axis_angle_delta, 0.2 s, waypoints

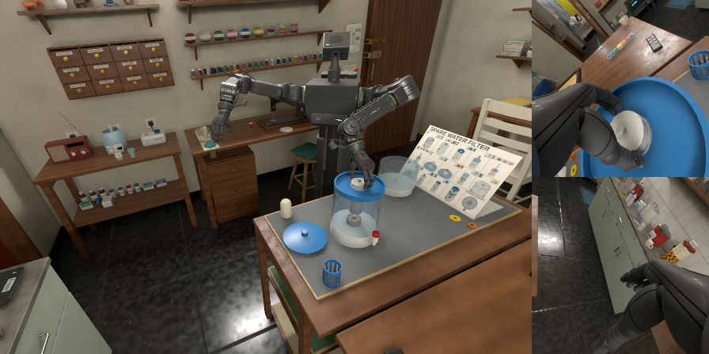R 612 -356 1132, 1 0 -100, 100 0 1, 81, tips 13 -10 103, 18 89 104, 3 90 105, -11 90 102, -24 88 86. L 637 222 1025, 1 -1 -100, -64 -77 0, 63, tips 12 -1 104, 20 -77 105, 5 -77 105, -8 -33 55, -18 -33 50. Base. Camera 1527 265 1570, -77 -37 -52, -39 92 -7

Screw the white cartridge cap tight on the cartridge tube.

right position: -0.1 0.1 0.1
left position: -0.1 0.0 0.0; rotation: 0.16 0.10 0.98 1.3; gripper: 6.4; thumb: 0.1 0.1 0.0; index: 0.0 0.0 0.0; middle: 0.0 0.1 0.0; ring: 0.0 0.0 0.0; little: 0.0 0.0 0.0
